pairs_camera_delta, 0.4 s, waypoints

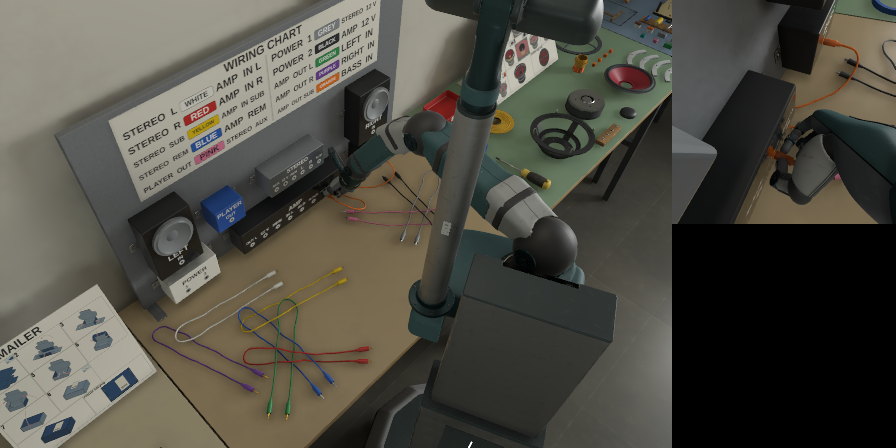R -30 -86 1736, -72 46 52, 55 -8 83, 3, tips 17 34 106, 19 59 109, 6 46 62. Base. Camera 1326, 0 -64 -77

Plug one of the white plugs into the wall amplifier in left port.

position x=+0 y=+1 z=-1 rotation rx=+0.2 ry=-0.1 rz=+0.3 grip=+9 thumb thumb_x=+0 thumb_y=-6 thumb_z=+0 index index_x=-1 index_y=+7 index_z=-1 middle middle_x=+0 middle_y=-1 middle_z=+8 | base forward=+0 left=+0 turn_left=+0.0
